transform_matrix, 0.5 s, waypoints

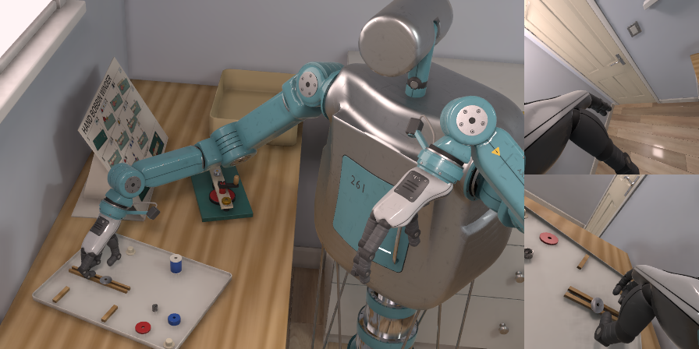R 521 -440 34, 0 0 -100, 98 20 0, 23, tips 17 21 107, 17 73 108, 6 44 74. L 426 266 504, 0 0 -100, -100 0 0, 96, tips 15 12 123, 21 -106 124, 4 -106 125. Base. Camera 1133 766 1188, -56 -62 -55, -76 65 5
right matrix: -0.197 0.980 0.003 0.521 0.980 0.197 -0.002 -0.440 -0.003 0.003 -1.000 0.034; gripper: 0.023; thumb: 0.017 0.021 0.107; index: 0.017 0.073 0.108; middle: 0.006 0.044 0.074
left matrix: 0.000 -1.000 -0.001 0.426 -1.000 0.000 -0.001 0.266 0.001 0.001 -1.000 0.504; gripper: 0.096; thumb: 0.015 0.012 0.123; index: 0.021 -0.106 0.124; middle: 0.004 -0.106 0.125
base: 0.000 0.000 0.000

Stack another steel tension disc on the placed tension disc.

right matrix: -0.198 0.980 0.006 0.518 0.980 0.198 -0.002 -0.432 -0.003 0.005 -1.000 0.022; thumb: 0.017 0.020 0.107; middle: 0.006 0.043 0.074
left matrix: 0.001 -1.000 -0.002 0.425 -1.000 -0.001 0.000 0.267 0.000 0.002 -1.000 0.504
